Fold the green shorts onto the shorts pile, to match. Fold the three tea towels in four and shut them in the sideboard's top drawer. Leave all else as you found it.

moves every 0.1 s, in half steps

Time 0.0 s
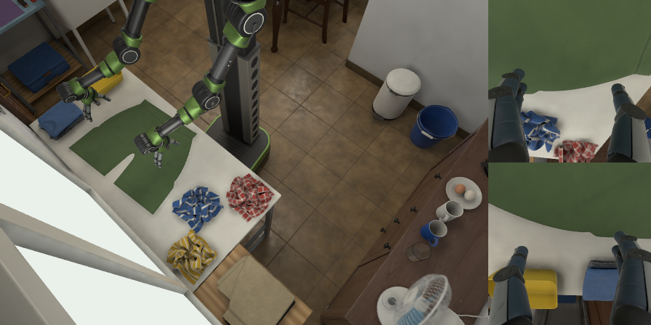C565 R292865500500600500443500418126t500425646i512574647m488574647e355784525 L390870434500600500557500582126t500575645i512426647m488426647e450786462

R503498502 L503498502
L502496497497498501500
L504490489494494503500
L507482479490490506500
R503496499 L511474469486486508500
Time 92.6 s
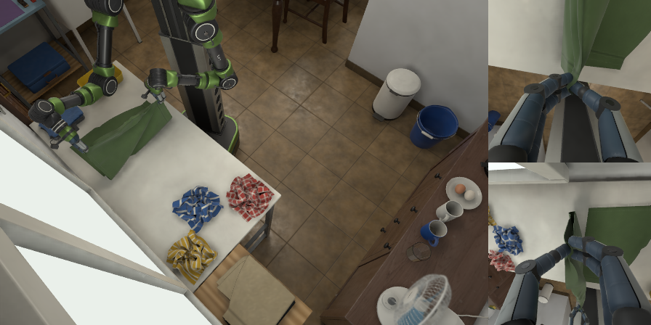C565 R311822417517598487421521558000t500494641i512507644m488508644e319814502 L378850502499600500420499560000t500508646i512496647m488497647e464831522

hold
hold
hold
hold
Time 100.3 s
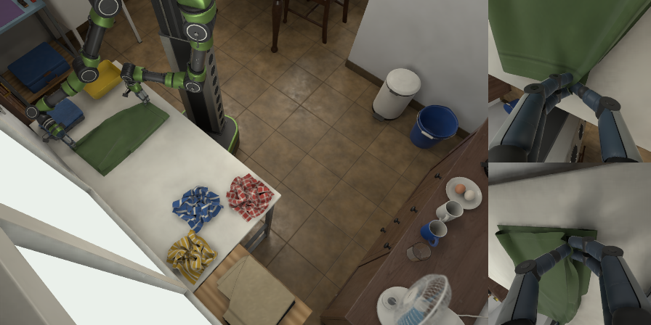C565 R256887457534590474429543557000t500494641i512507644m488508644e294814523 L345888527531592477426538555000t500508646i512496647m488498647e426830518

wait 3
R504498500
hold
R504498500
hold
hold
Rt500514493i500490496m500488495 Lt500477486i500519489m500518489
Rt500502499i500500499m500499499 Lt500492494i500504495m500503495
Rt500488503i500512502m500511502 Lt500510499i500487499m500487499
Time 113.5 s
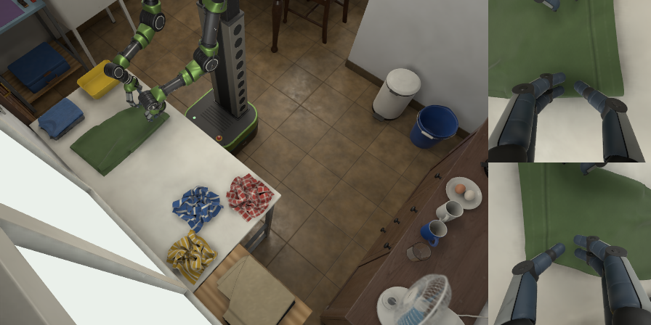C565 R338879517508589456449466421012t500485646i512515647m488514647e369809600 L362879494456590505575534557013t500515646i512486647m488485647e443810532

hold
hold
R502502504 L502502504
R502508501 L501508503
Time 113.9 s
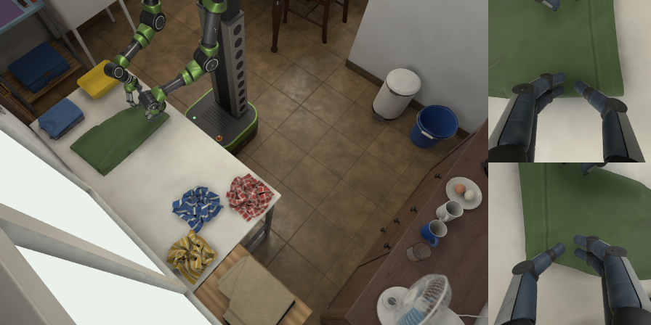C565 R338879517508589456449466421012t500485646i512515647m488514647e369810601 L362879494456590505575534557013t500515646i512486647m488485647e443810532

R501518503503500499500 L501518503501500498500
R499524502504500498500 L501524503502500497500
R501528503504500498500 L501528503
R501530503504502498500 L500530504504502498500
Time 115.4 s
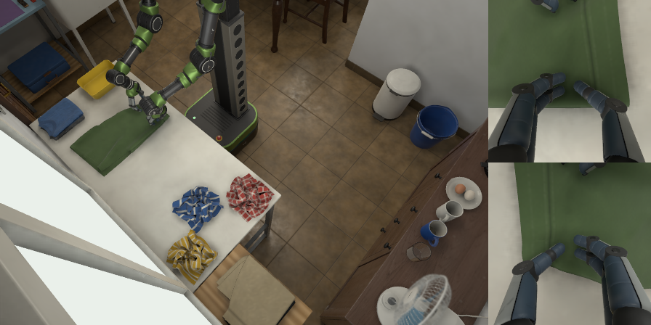C565 R338889517511591460448471420012t500485646i512515647m488514647e366808596 L362889495459591508576529558013t500515646i512486647m488485647e439808529

L500502500
R502500501 L499502502
Rt500500499 L499502502
R502502501 L499502502
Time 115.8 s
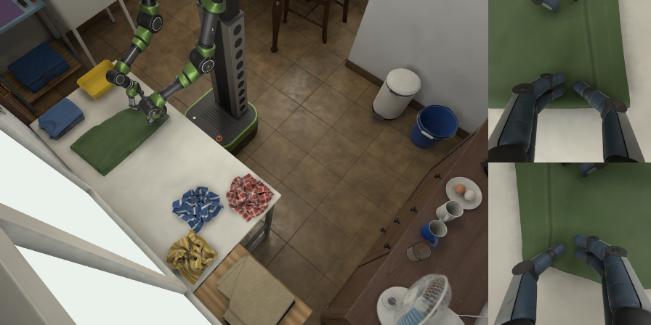C565 R338890517511591460448471420012t500485645i512515647m488514647e366808596 L362890495459591508576529558012t500515645i512486647m488485647e438808529

hold
Lt500501500
hold
Rt500499501
L501502503
R500500500
R502500501
R508502507 L507502508
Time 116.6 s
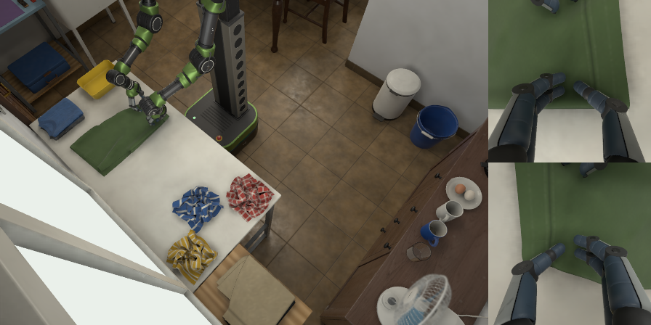C565 R338890517511591460448471420012t500485645i512515647m488514647e366808596 L361890495459591508576529558012t500515645i512486647m488485647e438808529

R514502512t500499501 L511502513
R518502517 L517504519t500502501
R521502519 L519504520
R523504520t500497501 L518506522
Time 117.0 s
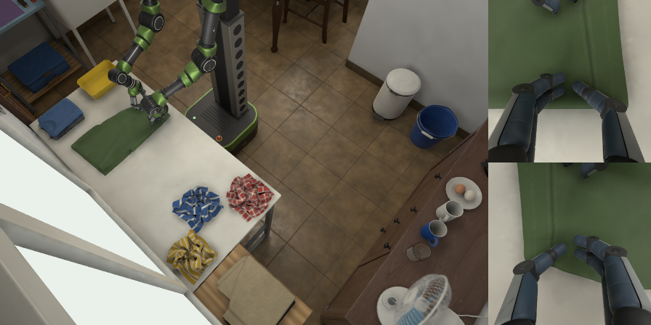C565 R341890520510591460448471420010t500487645i512515647m488514647e368809599 L364890498459591508576529558010t500513644i512486647m488485647e440809531

R522506522t500496501 L518506522t500504502
R520506521 L518506522t500505502
R520506521t500494502 L519506523t500506502
R522506522 L519506523t500507503
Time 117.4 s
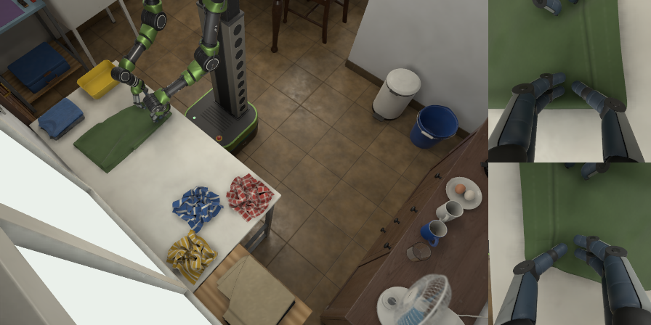C565 R344890523510591460448470420009t500488644i512515647m488514647e370810602 L366891501459591508576530558009t500512644i512486647m488485647e443810533

R522506522t500493503 L519508523t500508503
R522508522t500492503 L519508523t500509503
R520508521t500491503 L520508521t500510503
R516508516t500490503 Lt500511503
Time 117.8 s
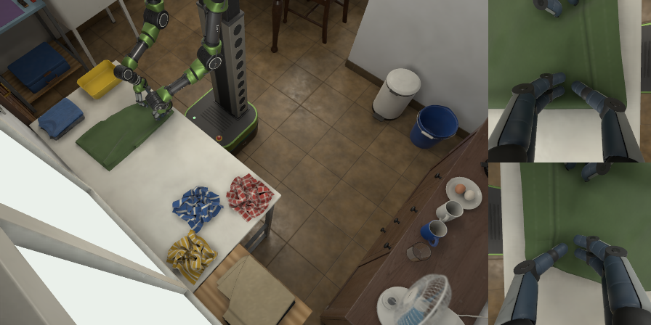C565 R347891525510591459448470420008t500489644i512515647m488514647e373811606 L368891504459591508576530558009t500512644i512486647m488485647e447811535

Rt500489503 L510508510
Rt500488504 Lt500512504
Rt500487504 Lt500512504
Rt500486504 Lt500513504
Rt500485504 Lt500513504
R506508506 L506510506t500514504
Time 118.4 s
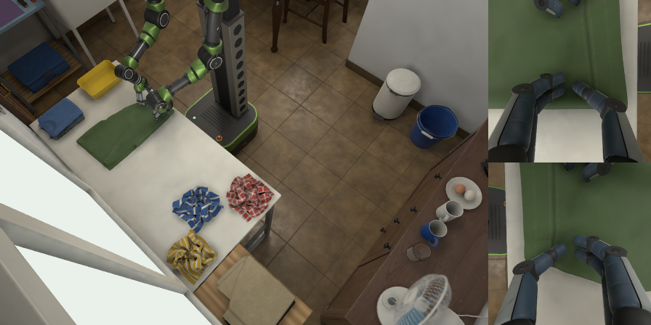C565 R347890526510591459448470420010t500487644i512515647m488514647e373811607 L369890504459591508576530558010t500513644i512486647m488486647e447811536

R508508509t500485505 L510510510
R514508515t500485505 L515510513t500514504
R519508523t500485505 L520510518t500515504
R524510527t500485504 L524510523
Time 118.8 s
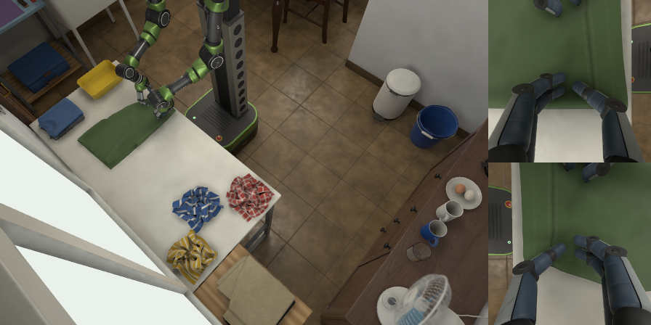C565 R349890528510591459448470420011t500486645i512515647m488514647e374811608 L370890506459591508576530558011t500514645i512486647m488486647e449811537

R529512530t500485504 L528510528t500516505
R530512531 L529510530
R531512534 L529510530
R531512534t500484504 L530512531t500515504
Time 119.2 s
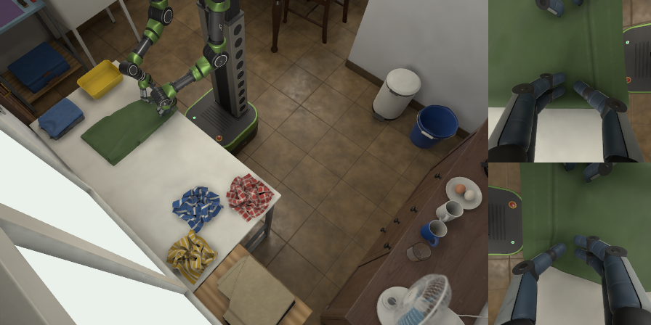C565 R353890532510591459448470420011t500486645i512515647m488514647e377812613 L374890510459591508576530558012t500515645i512486647m488486647e453812540

R531512534 L530512531
R529512533 L530514531t500515504
R529512530 L529514530
R525512528 L525514526
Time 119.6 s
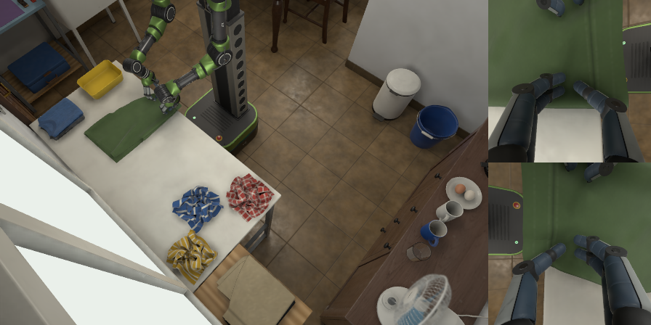C565 R357890536510591459448470420012t500486645i512515647m488514647e380813618 L378890514459591508576530558012t500515645i512486647m488486647e458813543

R521512524 L522514522
R517512519t500483504 L516514516t500516504
hold
hold
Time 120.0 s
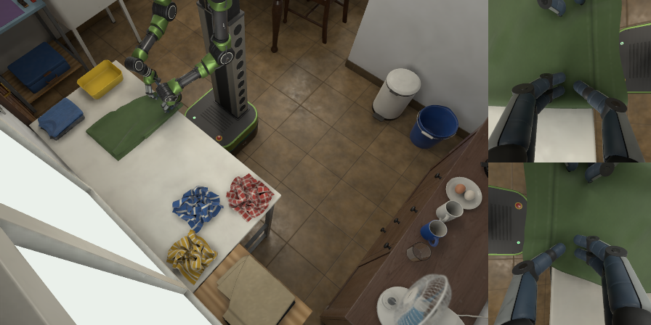C565 R359890538510591459448470420012t500485645i512515647m488514647e381813621 L380890516459591508576530558012t500515645i512486647m488486647e460813545

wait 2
Lt500517504
Rt500483504
Rt500482503i500501500m500501500 Lt500518504i500499500m500499500
R505508507500500500500t500481503 L508508507499500502500
R504500509496500502500t500481503m500502500 L512500507498500503500t500519504
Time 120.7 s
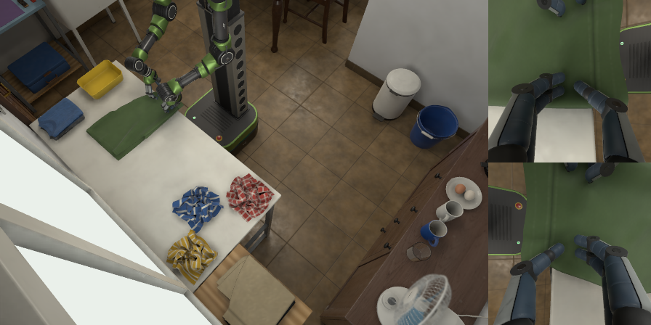C565 R359890538510591459448470420016t500482645i512515647m488515647e382813621 L380890516458591508576530558014t500516646i512485647m488485647e461813545

R505488512493500505500t500479503i500503500m500504500 L517488507493500508500t500522503i500497500m500497500
R505478515488500509500m500503500 L518478508491500511500t500519503i500499500m500498500
R506472517484500512500t500483501i500506500m500506500 L522472510487500515500t500519500i500494500m500494500
R509468517481500512500t500492499i500505500m500505500 L524472514486502517500t500510500i500497500m500497500
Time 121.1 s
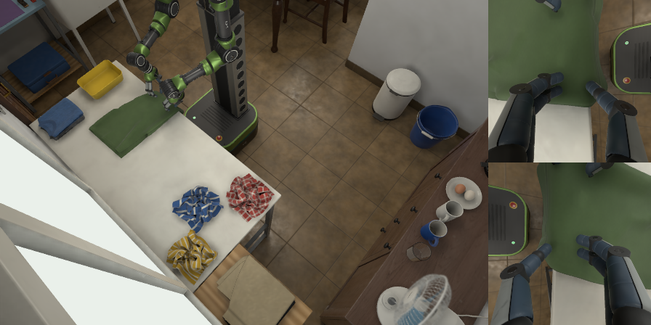C565 R359886540506588453450462422040t500462648i512519647m488519647e385813627 L382886517453588503574538556039t500537648i512482647m488481647e467813549

R510474519479500513500t500507498i500506500m500506500 L525474517485502519500t500504498i500493500m500493500
R514480520479500513500t500506498i500503500m500503500 L525480517484500521500t500493498i500492500m500493500
R515486522479500513500t500505498i500498499m500499499 L527486518485500522500t500490498
R517488523479500513500t500504499i500506500m500505500 L526488519485500522500t500494499i500493500m500493500
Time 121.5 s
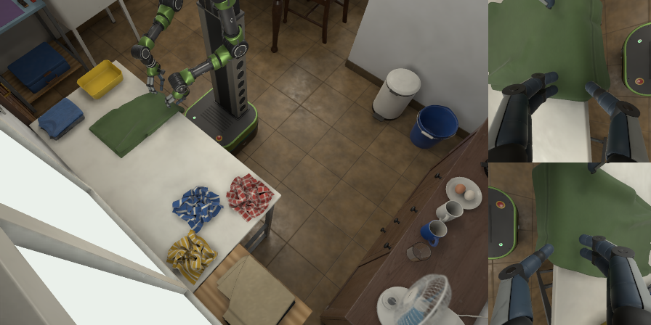C565 R361883543500582443453450428038t500467646i512522646m488522646e389811637 L386883519443582496569551551040t500532646i512474647m488474647e477811555

R520490525478500515500t500503500i500507500m500507500 L528490523485500522500
R522492526478500515500m500506500 L529492526485500519500i500498500m500497500
R524494530479500513500t500498500i500506500m500506500 L531494527485500519500t500503500i500496500m500496500
R526496531479500513500t500499500i500502500m500502500 L530494529486500520500t500501500i500499500m500499500
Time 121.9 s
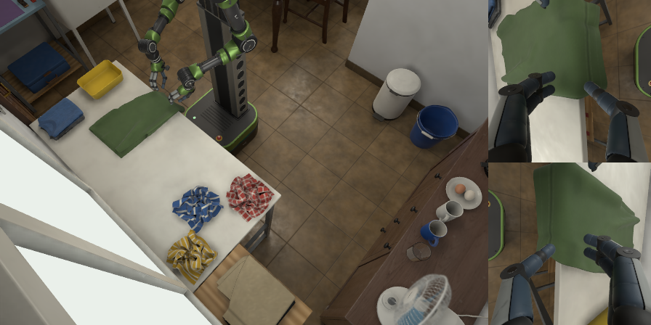C565 R365881548494574433457437435044t500468646i512530647m488530646e394808648 L391881523434574489563562546045t500532646i512470647m488469647e489808560

R529498530480500514500t500495500i500505500m500505500 L529498530486500520500t500504500i500495500m500495500
R530500529481500512500t500499500i500502500m500502500 L527500529487500518500t500501500i500499500m500499500
R525500526485500510500t500496500i500505500m500505500 L525500526488500516500t500504500i500496500m500496500
R520500521487500506500i500503500 L519500520490500513500
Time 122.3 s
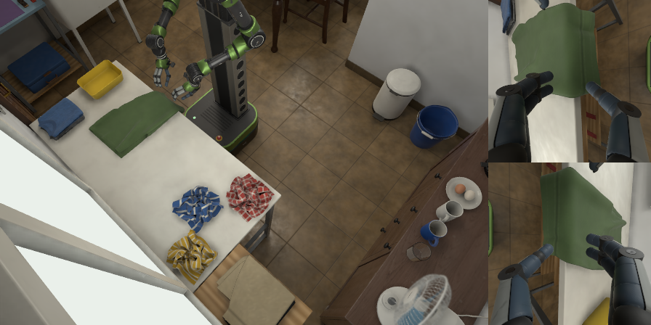C565 R369881552489566426462428441051t500465646i512534647m488533646e395804659 L395881528427566484556572542051t500535646i512467647m488467647e499804563

R513500514493500505500 L513500514
hold
hold
hold
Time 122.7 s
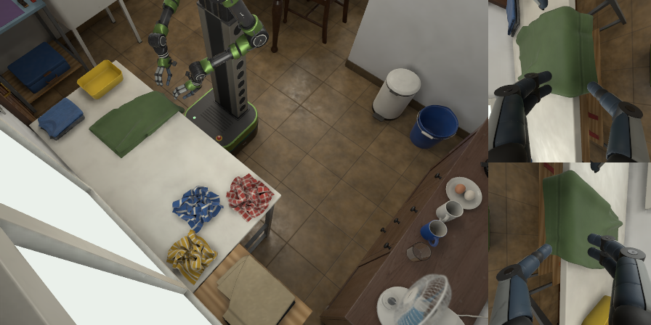C565 R370881553488564424463426443054t500464646i512535647m488535646e394802662 L396881529425564483554574540054t500536646i512465647m488465647e503802562

R500500500 L500500500
hold
hold
R500502500 L500502500
hold
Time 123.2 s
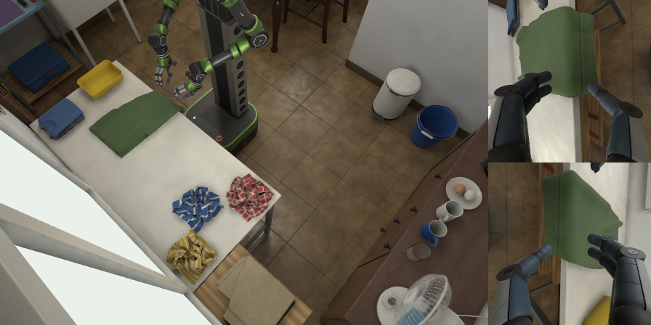C565 R370881553488564424463426443054t500464646i512535647m488535646e394802662 L396881529425564483554574540054t500536646i512465647m488465647e503802562

hold
hold
R503504502496502502500t500499500i500501500m500501500 L502504504498498503500t500501500i500498500m500499500
R508508507494502503500t500497500i500503500m500503500 L504508509497498505500t500503500i500497500m500497500
R512516511490504506500 L510516515494496510500
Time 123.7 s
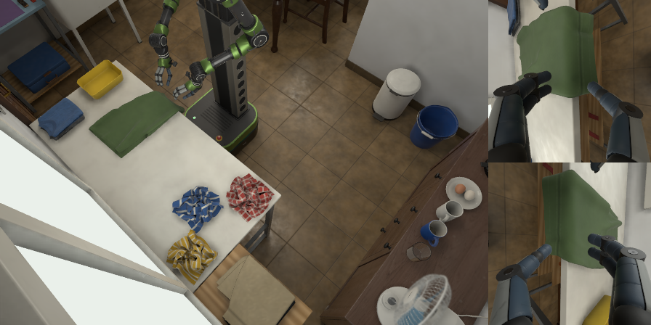C565 R370882553487563424463425445056t500463646i512536647m488536646e394802663 L396882530425563482553575540056t500537646i512464647m488464647e503802562

R515520513486504508500t500496500i500504500m500504500 L512522519493496512500t500503500i500497500m500496500
R516528516483504509500t500497500i500504500 L514528520489496515500t500503500i500497500m500496500
R516532516482506511500t500496500i500504500m500504500 L512532519488494516500t500504500i500496500m500496500
R513536514482506511500t500496500i500504500m500504500 L510536515487494518500t500504500i500496500m500496500
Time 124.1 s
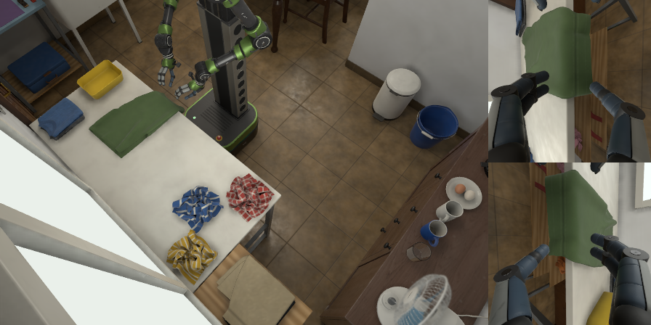C565 R373886556482556419466419452064t500459646i512540647m488540646e389800668 L398886533421556476546581537063t500541646i512461647m488460647e508800557

R510538510481506512500t500496500i500504500m500504500 L507538511489494519500t500504500i500496500
R505542507481504512500 L505542507487496518500i500497500m500497500
R502546501480502511500t500497500i500503500m500503500 L501546503486498520500t500503500i500497500m500497500
R497552498481500512500t500498500 L498552499485500519500
